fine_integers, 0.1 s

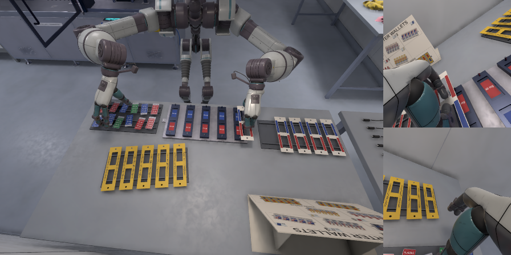R 851 -347 160, 0 0 -100, 87 -50 0, 119, tips 21 -14 152, 30 130 154, 6 130 155. L 847 242 71, 6 0 -100, -100 6 -6, 3, tips 24 -40 134, 27 -72 136, 8 -54 88. Base. Camera 1346 13 761, -57 -3 -82, -2 100 -3
85084,-34716,15987,27184,15735,-89,11900,2128,-1362,15189,2995,12962,15359,574,13028,15451,84683,24234,7126,-21251,22495,-679,310,2431,-3991,13363,2688,-7247,13574,843,-5433,8773,0,0,0

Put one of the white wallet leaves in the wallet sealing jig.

85091,-34716,16011,27183,15734,-70,11900,2124,-1353,15192,2996,12954,15362,572,13023,15453,83530,17452,7125,-21150,22590,-547,5,2442,-4196,13296,2748,-7012,13486,841,-5432,8760,-1,3,1
